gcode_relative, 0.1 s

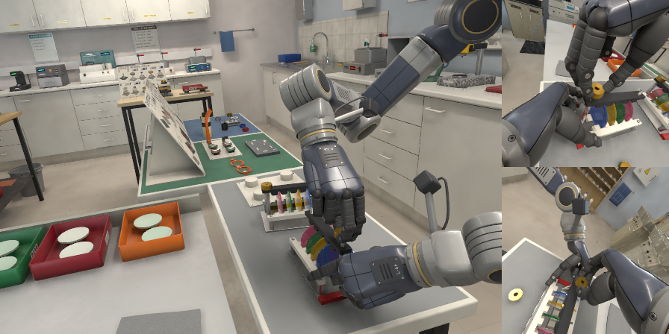R 475 -2 978, -1 1 -100, 7 100 1, 17, tips 15 28 124, 24 60 126, 5 60 125, -10 43 56, -22 42 51. L 475 -6 896, 1 -76 -65, -100 -1 0, 60, tips 15 4 125, 16 -99 126, 6 -44 64, -10 -41 57, -22 -41 52. Base. Camera 712 428 1274, -21 -91 -35, -96 25 -8

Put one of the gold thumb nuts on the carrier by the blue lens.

T1 G91 G1 X0.2 Y0.4 Z-2.6 A0.0 B0.2 C0.2 S1.6
T2 G91 G1 X0.0 Y0.0 Z0.0 A0.0 B0.0 C0.0 S46.0
